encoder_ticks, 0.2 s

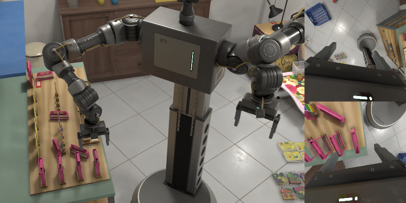R joints 84 34 -114 110 -66 -14 120, 445 -240 182, 0 0 -100, -70 71 0, 110. L joints -14 138 21 114 -68 42 138, 409 433 572, 0 0 -100, 0 -100 0, 110. Torso joints 925. Base. Camera 1414 578 1439, -69 -37 -62, -49 87 2
3008,2434,750,3303,1302,1893,3409,110,1892,3619,2290,3351,1280,2522,3623,110,925,0,0,2048

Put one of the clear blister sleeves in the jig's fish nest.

2995,2432,749,3290,1310,1885,3398,70,1892,3620,2290,3350,1280,2522,3624,110,925,0,0,2048
